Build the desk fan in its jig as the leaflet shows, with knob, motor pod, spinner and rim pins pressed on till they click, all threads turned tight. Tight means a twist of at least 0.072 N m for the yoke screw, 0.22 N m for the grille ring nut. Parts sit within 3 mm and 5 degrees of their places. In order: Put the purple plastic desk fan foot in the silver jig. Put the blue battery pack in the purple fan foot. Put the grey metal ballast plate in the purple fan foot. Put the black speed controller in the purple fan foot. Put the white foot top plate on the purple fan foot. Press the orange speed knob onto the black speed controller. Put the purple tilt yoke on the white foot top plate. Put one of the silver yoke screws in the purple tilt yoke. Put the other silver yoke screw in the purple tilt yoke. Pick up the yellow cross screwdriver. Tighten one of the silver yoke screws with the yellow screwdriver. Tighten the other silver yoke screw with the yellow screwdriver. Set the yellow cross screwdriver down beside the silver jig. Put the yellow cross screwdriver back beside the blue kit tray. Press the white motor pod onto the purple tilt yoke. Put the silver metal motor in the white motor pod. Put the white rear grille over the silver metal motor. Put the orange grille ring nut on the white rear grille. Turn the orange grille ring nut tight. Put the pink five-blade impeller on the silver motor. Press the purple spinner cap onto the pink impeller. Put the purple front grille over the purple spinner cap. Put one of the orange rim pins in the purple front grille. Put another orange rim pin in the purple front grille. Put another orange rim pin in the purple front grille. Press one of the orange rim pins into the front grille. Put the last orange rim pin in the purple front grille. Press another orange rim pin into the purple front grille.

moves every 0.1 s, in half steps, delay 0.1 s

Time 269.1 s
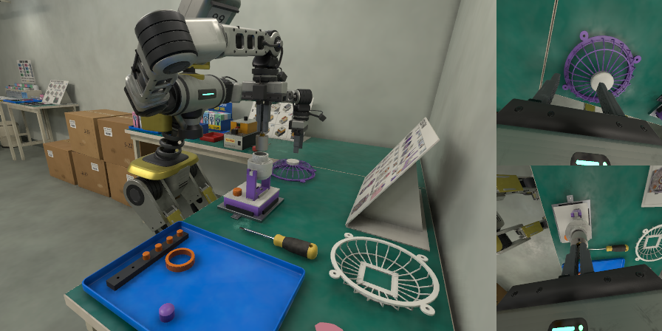C519 R512537427501600500592499460005e467489372 L556573514500600500463500407070e531521581

hold
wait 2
R500502500501500501500
R499506501
R497510500
R497510500
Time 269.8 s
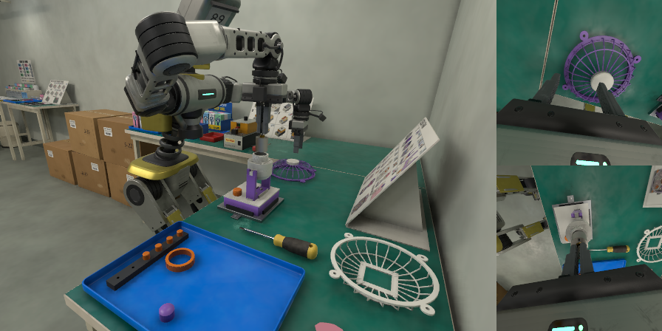C519 R512538427500600500592500460005e467490371 L556573514500600500463500407070e531521581

R500510500
R500510500
R500512500
R500512500
R500512500
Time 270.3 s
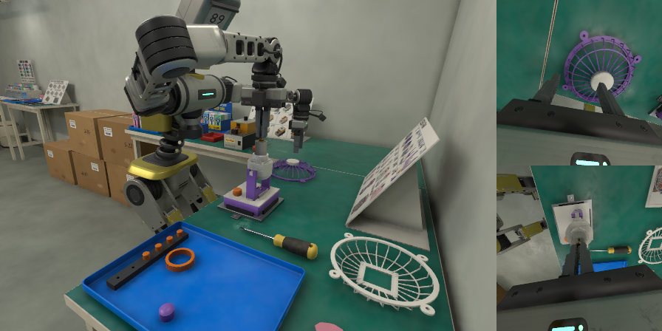C519 R512541427500600500592500460005e467491371 L556573514500600500463500407070e531521581

R500510500
R500510500
R500510500
R500510500e500500500
R500512500e500500500
